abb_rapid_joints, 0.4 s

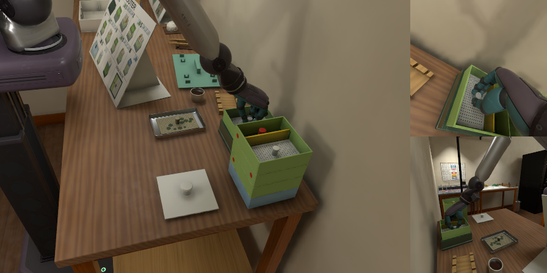R joints 38 53 16 97 -28 -5 4, 595 -202 74, 3 -1 -100, 99 -13 3, 4, tips 14 35 124, 24 54 126, 6 56 125, -10 43 56, -22 41 51. Torso joints 844. Base. Camera 247 -830 625, 24 70 -67, 96 -27 6
MoveAbsJ [37.9,52.9,15.8,96.8,-28.3,-5.4,4.2], vmax, fine, tool0;
g_MoveTo 4.3;
Set_thumb [14.4,35.4,124.2];
Set_index [23.6,53.9,125.7];
Set_middle [6.1,55.6,125.3];
Set_ring [-10.5,43.2,55.7];
Set_little [-21.7,41.3,51.2];
Set_torso [843.8];
Set_base [0.0,0.0,0.0];

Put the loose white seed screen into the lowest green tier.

MoveAbsJ [37.8,52.7,15.8,96.8,-28.3,-5.3,4.2], vmax, fine, tool0;
g_MoveTo 13.6;
Set_thumb [14.3,29.6,124.3];
Set_index [24.0,59.5,125.7];
Set_middle [6.1,61.5,125.3];
Set_ring [-10.7,43.5,55.4];
Set_little [-21.3,41.3,51.2];
